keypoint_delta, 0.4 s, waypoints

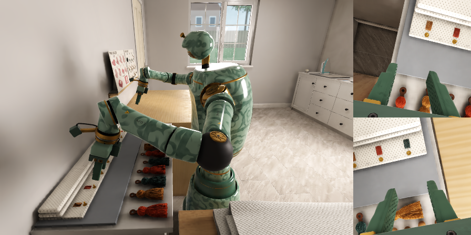R -279 362 1206, -34 94 -1, -3 0 100, 43. L -249 365 460, -33 94 -1, -4 0 100, 43. Base. Camera 1350, 0 37 93, 100 1 0

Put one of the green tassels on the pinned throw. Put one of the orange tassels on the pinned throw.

R517520450499501500500501500 L514522528507502500506502500 B500500500
